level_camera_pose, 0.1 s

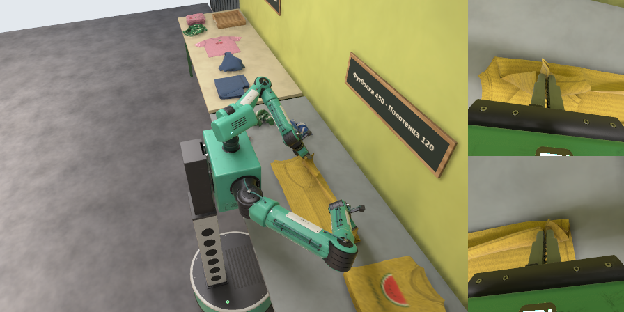R 502 1426 991, 47 87 12, 23 1 -97, 3. L 357 1352 1438, 57 81 13, 23 0 -97, 4. Base. Camera 2297, -4 68 74, 100 6 0
R625856498547587512523501403003 L589838610557581513523500403004 B500500500

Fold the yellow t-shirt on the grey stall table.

R622858497554583513523501403001 L583842608561578515523500403002
